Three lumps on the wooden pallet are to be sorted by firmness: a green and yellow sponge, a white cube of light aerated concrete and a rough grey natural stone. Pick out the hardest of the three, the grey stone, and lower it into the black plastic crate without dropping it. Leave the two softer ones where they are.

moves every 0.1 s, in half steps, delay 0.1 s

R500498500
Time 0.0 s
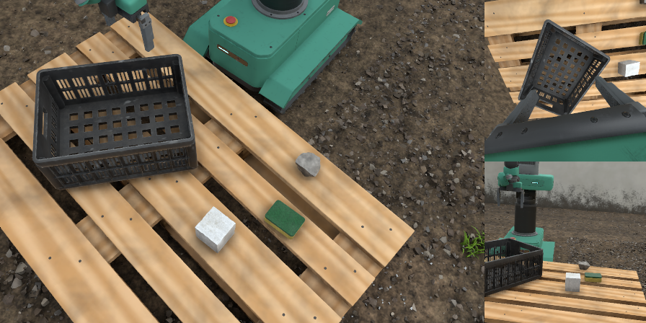C561 R444670422500600499579500439110e469556449

R513504499500498500500
R535510495498494499500
R561522488494486500500
R581532482489480500500
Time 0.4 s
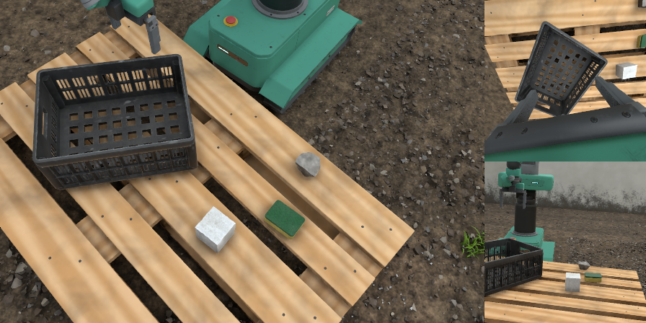C561 R449672421500600499581499441110e471557448

R595538474487472501500
R599540476487468501500
R599538476485466500500
R595538479486466498500
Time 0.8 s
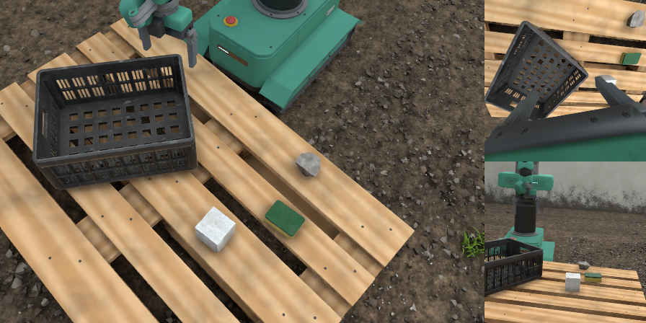C561 R469681416501599490591495459110e481560444

R589536478486466498500
R584538481486466498500
R583538482484466498500
R579536481483466499500
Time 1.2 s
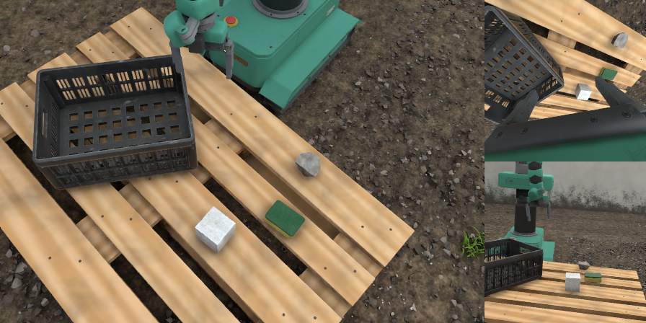C561 R487690411505598480598492484110e487567442

R579536481483464499500
R580538483484464498500
R577538482484466498500
R579538483484466498500
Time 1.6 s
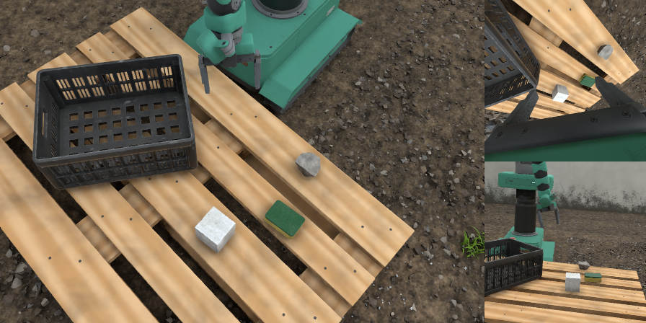C561 R504698407511595471599491511110e489577443

R571534486486470498500
R557528489489476500500
R546524489491480501500
R540522488489482500500
